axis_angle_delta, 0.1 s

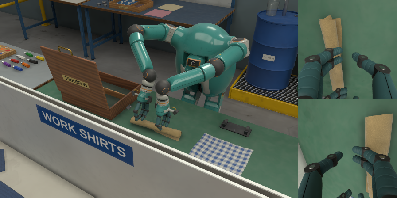R 647 -83 75, 45 -3 -89, -89 2 -45, 21, tips 0 -19 145, 12 19 147, -12 19 146. L 637 59 73, -2 0 -100, 100 -2 -2, 20, tips 0 19 145, 12 -18 147, -12 -18 147. Base. Camera 1605 608 983, -70 -45 -56, -54 84 -2

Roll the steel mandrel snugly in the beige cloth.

right position: -1.0 0.3 -0.3; rotation: 0.02 1.00 0.00 14.9; gripper: 2.0; thumb: 0.0 -0.1 0.1; index: 0.0 0.0 0.0; middle: 0.0 0.0 0.0
left position: 0.0 0.1 -0.1; rotation: 0.56 -0.64 0.53 0.2; gripper: 2.0; thumb: 0.0 0.1 0.1; index: 0.0 -0.1 0.0; middle: 0.0 0.0 0.0
base: 0.0 0.0 0.0
